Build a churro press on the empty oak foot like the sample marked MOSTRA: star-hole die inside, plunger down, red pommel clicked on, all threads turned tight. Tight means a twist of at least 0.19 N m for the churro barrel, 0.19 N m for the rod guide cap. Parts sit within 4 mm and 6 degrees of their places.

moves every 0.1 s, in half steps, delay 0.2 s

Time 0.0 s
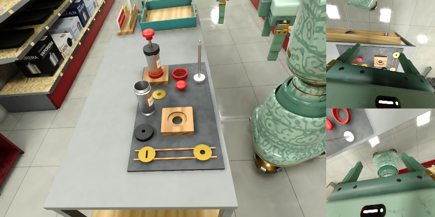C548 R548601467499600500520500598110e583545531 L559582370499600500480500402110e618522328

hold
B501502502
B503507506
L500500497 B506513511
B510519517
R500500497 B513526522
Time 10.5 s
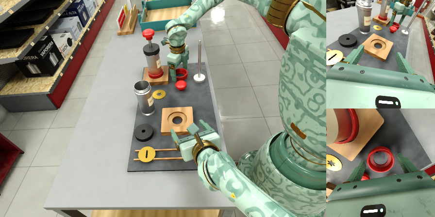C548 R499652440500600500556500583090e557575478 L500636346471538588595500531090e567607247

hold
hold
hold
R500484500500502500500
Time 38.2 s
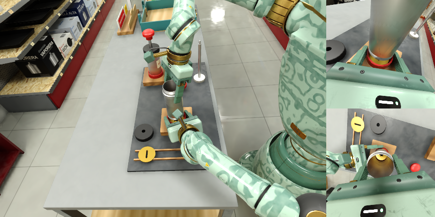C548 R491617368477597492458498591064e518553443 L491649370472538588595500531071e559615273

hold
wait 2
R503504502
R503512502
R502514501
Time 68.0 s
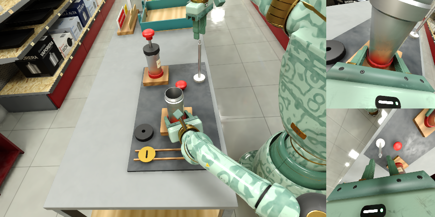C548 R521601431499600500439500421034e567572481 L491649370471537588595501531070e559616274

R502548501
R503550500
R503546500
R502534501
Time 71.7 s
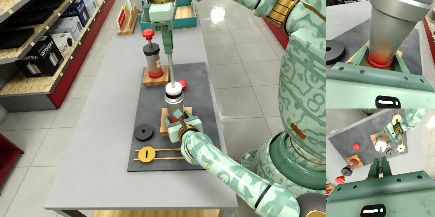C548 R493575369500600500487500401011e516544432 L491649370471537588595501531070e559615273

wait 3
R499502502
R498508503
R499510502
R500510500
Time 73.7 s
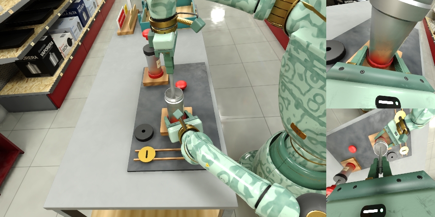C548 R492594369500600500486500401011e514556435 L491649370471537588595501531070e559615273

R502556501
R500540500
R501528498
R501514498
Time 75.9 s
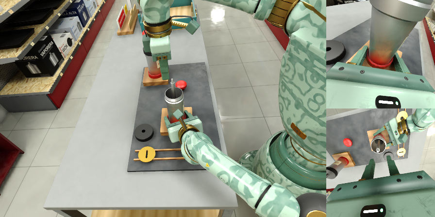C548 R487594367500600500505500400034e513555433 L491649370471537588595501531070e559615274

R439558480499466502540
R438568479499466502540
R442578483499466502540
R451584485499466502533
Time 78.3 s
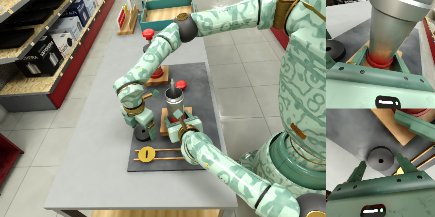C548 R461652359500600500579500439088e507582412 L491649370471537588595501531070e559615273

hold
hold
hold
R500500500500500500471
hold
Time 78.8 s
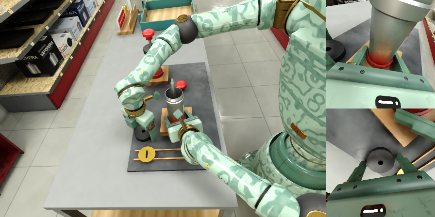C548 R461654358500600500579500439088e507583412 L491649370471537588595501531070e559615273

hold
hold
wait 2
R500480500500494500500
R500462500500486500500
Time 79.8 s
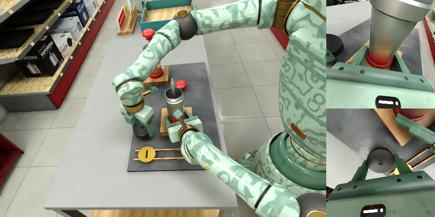C548 R461647358500600500585500447071e507579413 L491649370471537588595501531070e559615273

R500454503501464498500
R500456503501464498500
R502458501500464500500
R502460504500466500500
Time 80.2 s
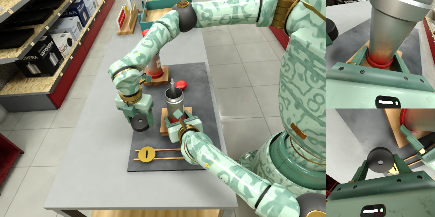C548 R461637359500600500596500472071e506573414 L491649370471537588595501531070e559615273

R502460504498466499500
R503462502498464499500
R502464504500464500500
R502466504500466500500
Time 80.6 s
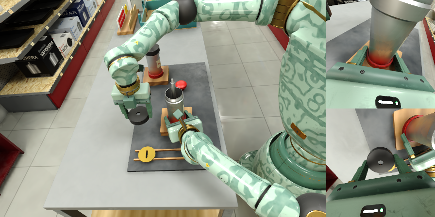C548 R461628359500600500600500498071e507567415 L491649370471537588595501531070e559615273

R503466505501466498500
R505464507500464500500
R507446511500464500500
R512430520500464500500
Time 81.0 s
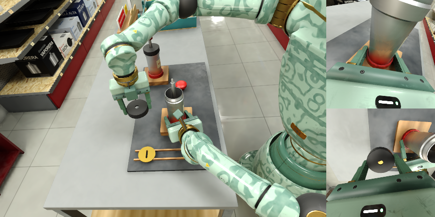C548 R462621360500600500597500525071e507562416 L491649370471537588595501531070e559615273

R516432528500464500500
R520446533501466498500
R524460534501466498500
R525472533501464498500
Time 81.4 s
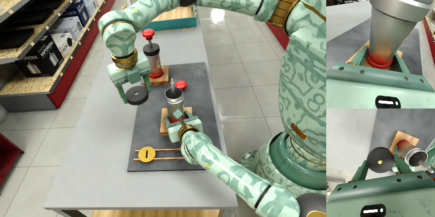C548 R464608364499600499586501551071e510554421 L491649370471537588595501531070e559615273

R528478529500464500500
R531478522500466500500
R535478514501466498500
R537476508501464498500
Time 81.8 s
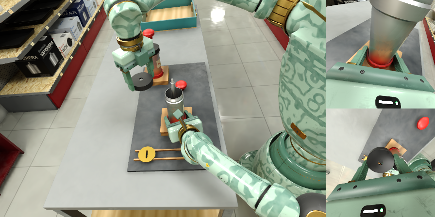C548 R469601371499600500570501572071e513550429 L491649370471537588595501531070e559615273

R540476501500464500500
R542478495498464499500
R541480489500466497500
R538484487501466498500
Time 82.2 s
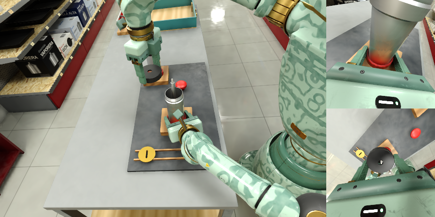C548 R477596373499600500548500588071e516546434 L491649370471537588595501531070e559615273

R534490489500464500500
R530498491500464500500
R525506491500468500500
R519514492500474500500
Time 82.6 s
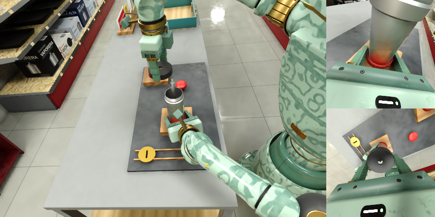C548 R486593370500600500523500597071e517544435 L491649370471537588595501531070e559615273

R511516496498482499500
R503512500498488499500
R502506501
hold
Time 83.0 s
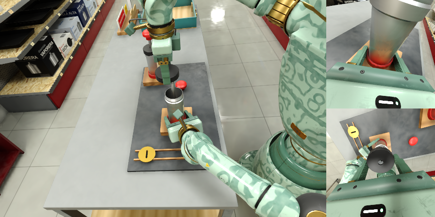C548 R490596369500600500503500600071e517545436 L491649370471537588595501531070e559615273

hold
hold
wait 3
R511512499
R521526499
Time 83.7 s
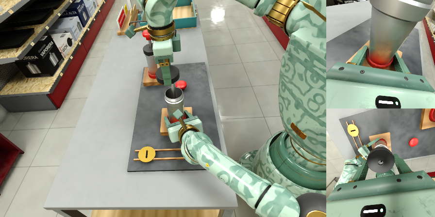C548 R490597369500600499501501600071e517545436 L491649370471537588595501531070e559615273

R516524500
R507516501
R502520501
R500524500
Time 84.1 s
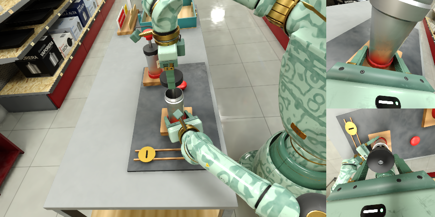C548 R492601369500600499501501600071e517547437 L491649370471537588595501531070e559615273

R500516500
hold
hold
hold
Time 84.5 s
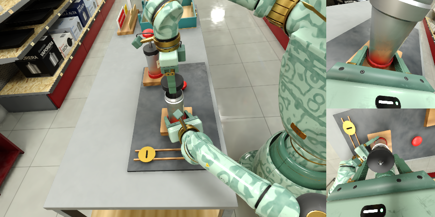C548 R493605369500600500501500600071e516550437 L491649370471537588595501531070e559615273

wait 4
R503502500
R503510500
R502514501
R500510500
hold
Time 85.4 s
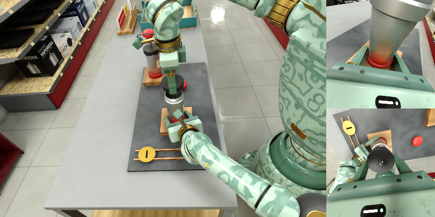C548 R493606369500600499501501600071e516550437 L491649370471537588595501531070e559615273

hold
hold
R500516500
R500530500
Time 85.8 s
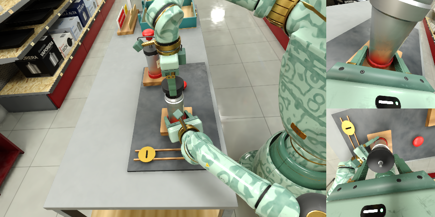C548 R493607369500600499501501600071e516551437 L491649370471537588595501531070e559615273

R500526500
R500516500
R500514500
R502516501
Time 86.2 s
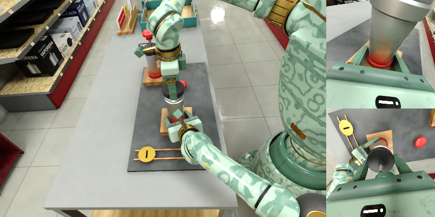C548 R493612369500600500501500600071e515553437 L491649370471537588595501531070e559615273

R502510501
hold
hold
R500504500
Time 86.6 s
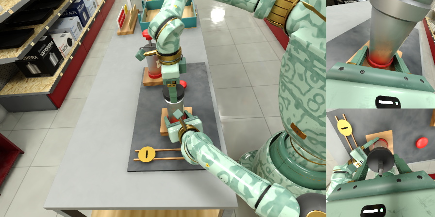C548 R493615369500600499501501600071e515554437 L491649370471537588595501531070e559615273

R500508500500506500500
R500506500500544500500 L501506498
R500504500500586500500
R498504499500604500500
R498504499500608500500
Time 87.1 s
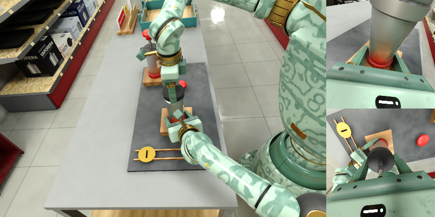C548 R493616369500600500514500599071e515555437 L491649370471537588595501531070e559616274

R498504499500610500500
R498504499500610500500
R498504499502608501500
R498504499502608501500
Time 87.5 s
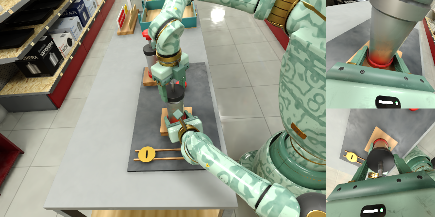C548 R493616369500600500581500559071e514558437 L491649370471537588595501531070e559616274

R498504499500610500500
R498504499500610500500
R498504499500608500500
R498504499502608501500
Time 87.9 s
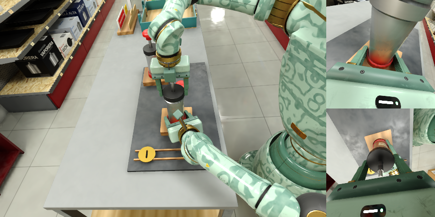C548 R493616369500600500598500482071e514561437 L491649370471537588595500531070e559616274

R499504502502610501500
R499504502500610500500
R499504502500610500500
R498504499503608500500
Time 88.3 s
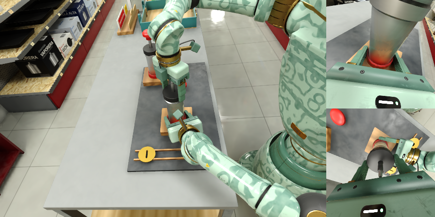C548 R492616369500600500555500417071e513565438 L491649370471537588595500531070e559616274

R498504499503608500500
R500504500502610501500
R499504502500610500500
R499504502500608500500
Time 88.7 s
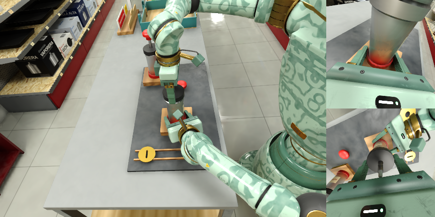C548 R492616369500600500477500403071e513569437 L491649370471537589595500531070e559616274

R500504500501608498500
R500504500501610498500
R500504500501610498500
R500504500501608498500
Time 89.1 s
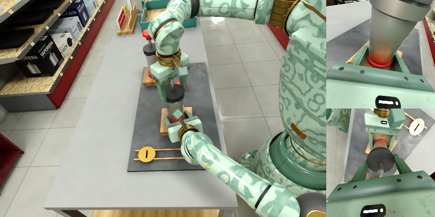C548 R492616369500600500414500449071e513573437 L491649370471537588595500531070e559615274

R500504500501608498500
R502504501501602498500
R500504500500564500500
R500504500500524500500
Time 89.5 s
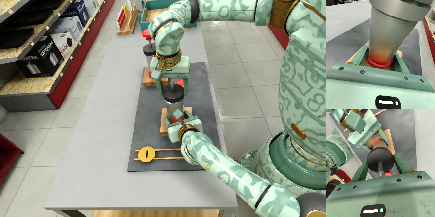C548 R492616369500600500404500528071e513578436 L491649370471537588595500531070e559615274

hold
hold
R500504500501500498512
hold
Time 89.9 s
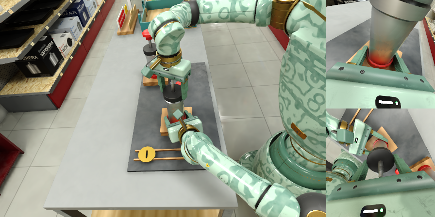C548 R493616369499600500416500554071e513580436 L491649370471537588595501531070e559616274

hold
hold
R500498500497494500500
R500498500497456500500
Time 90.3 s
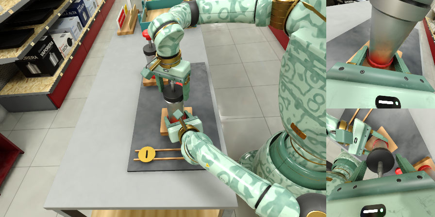C548 R493617369500600501416500554083e513580436 L491649370471537588595501531070e559616273

R500498500500414500500
R501498498500394500500
R500498500500390500500
R500498500500390500500
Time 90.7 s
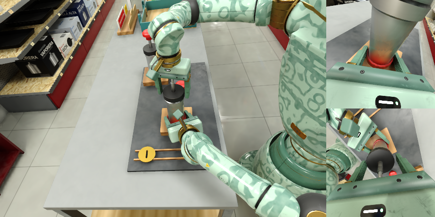C548 R493616369500600500403500524083e513578436 L491649370471537588595501531070e559616273

R500498500500390500500
R500498500500390500500
R500498500498392499500
R500498500498392499500
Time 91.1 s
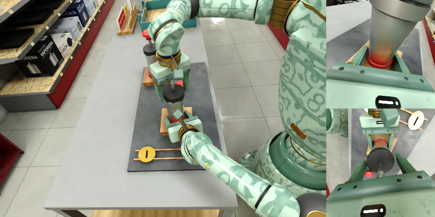C548 R493616369500600500417500444083e513572437 L491649370471537588595501531070e559616273

R500500500500390500500
R500500500499390502500
R500498500497392500500
R500498500498392499500
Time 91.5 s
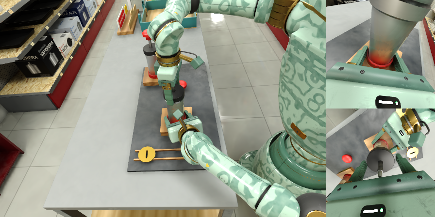C548 R493616369500600500485501401083e513568437 L491649370471537588595501531070e559616273

R500500500500390500500
R500500500500390500500
R500500500500390500500
R500498500500392500500
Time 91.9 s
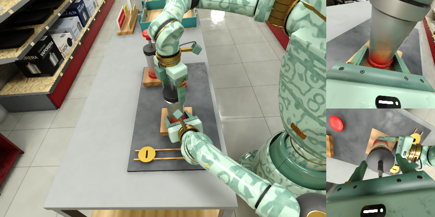C548 R492616369500600500562500422083e514564438 L491649370471537588595501531070e559616273

R500498500498392499500
R500500500498390499500
R500500500500390500500
R502500501500390500500
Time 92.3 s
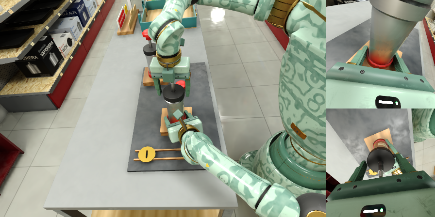C548 R492616369500600500600500492083e514561438 L491649370471537588595501531070e559616273

R502498501498398499500
R500498500500438500500
R500500500500478500500
R500500500
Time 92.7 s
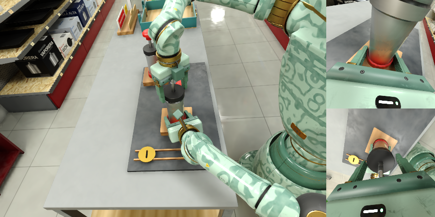C548 R493616369500600500574500567083e514558438 L491649370471537588595501531070e559616273

R500500500500502500476
hold
hold
R500500500500500500500
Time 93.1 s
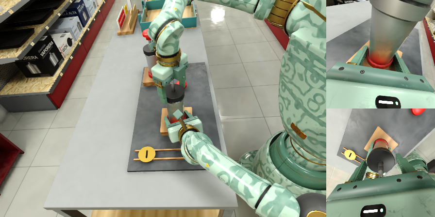C548 R492616369500600500568500574074e514558437 L491649370471537588595501531070e559616273

R500500500500508500500
R500500500500546500500
R500500500500588500500
R500500500500606500500
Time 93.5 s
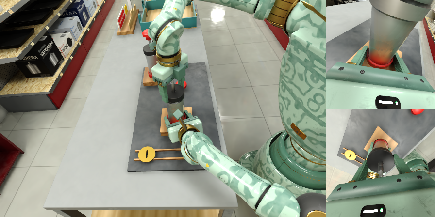C548 R493616369500600500570500572070e514558438 L491649370471537588595501531070e559616273

R500500500500610500500
R500500500502610501500
R500500500502610501500
R500500500500610500500
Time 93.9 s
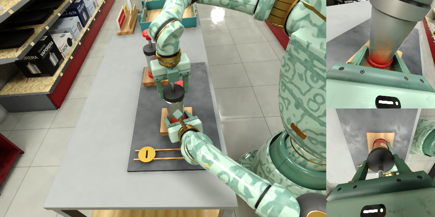C548 R493616369500600500600500507070e514561438 L491649370471537588595501531070e559615273

R500500500500610500500
R498500499502610501500
R498500499502612501500
R500500500502612501500
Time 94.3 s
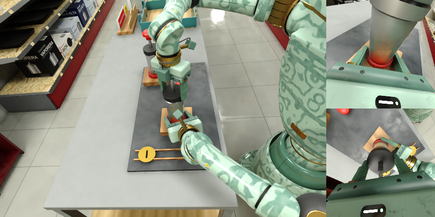C548 R493616369500600499573500431070e514564438 L491649370471537588595500531070e559615273

R500500500502610501500
R500500500500610500500
R500500500501610498500
R500500500503610500500
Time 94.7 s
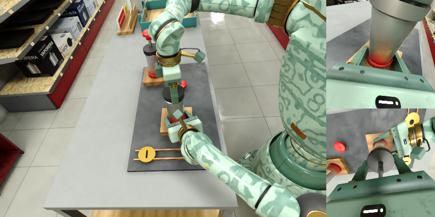C548 R493616369500600500498500400070e513568438 L491649370471537588595500531070e559615273

R500500500503610500500
R500500500500610500500
R500500500500610500500
R500500500501610498500
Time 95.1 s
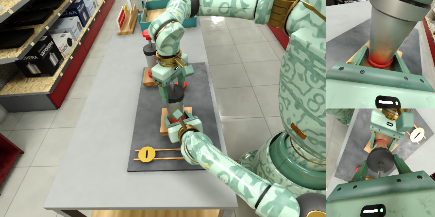C548 R493616369500600500425500434070e513572437 L491649370471537588595500531070e559615273

R500500500501612498500
R500500500500612500500
R500500500500602500500
R500500500500564500500
